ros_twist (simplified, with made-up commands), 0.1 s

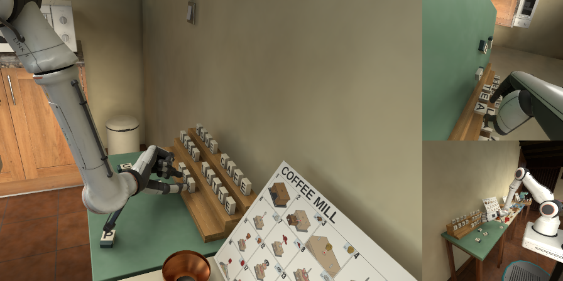R 661 0 79, 91 9 -41, -5 99 11, 19, tips 21 39 176, 22 96 178, 9 63 94, -14 59 83, -31 57 75. Base. Camera 424 -747 620, 36 81 -46, 93 -36 8

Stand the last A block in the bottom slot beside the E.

twist: {linear: {x: -0.061, y: 0.003, z: 0.184}, angular: {x: -0.12, y: 0.04, z: -0.01}}
gripper: {position: 0.020}
thumb: {thumb_x: 0.000, thumb_y: 0.000, thumb_z: 0.000}
index: {index_x: 0.000, index_y: 0.000, index_z: 0.000}
middle: {middle_x: 0.000, middle_y: 0.004, middle_z: 0.013}
ring: {ring_x: 0.000, ring_y: -0.003, ring_z: 0.033}
little: {little_x: 0.005, little_y: -0.006, little_z: 0.026}
cmd_vel: {linear: {x: 0.000, y: 0.000}, angular: {z: 0.00}}
